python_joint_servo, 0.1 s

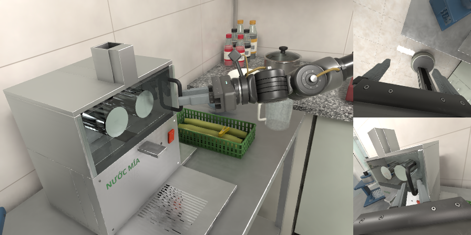R joints 14 62 -41 109 13 -7 57, 598 -362 256, 92 37 -9, 38 -93 0, 26. L joints 143 44 -131 115 -75 32 152, 454 358 432, 0 0 -100, 0 -100 0, 110. Torso joints 879. Camera 333 199 548, 40 -78 -49, -90 -42 -7
right.servo_j([0.252, 1.088, -0.717, 1.894, 0.235, -0.128, 1.001])
right.gripper.move(0.026)
left.servo_j([2.498, 0.772, -2.295, 2.008, -1.304, 0.557, 2.645])
left.gripper.move(0.110)
torso.move(0.879)

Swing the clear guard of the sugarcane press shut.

right.servo_j([0.157, 1.164, -0.702, 1.961, 0.311, -0.116, 1.009])
right.gripper.move(0.066)
left.servo_j([2.499, 0.773, -2.295, 2.009, -1.304, 0.557, 2.646])
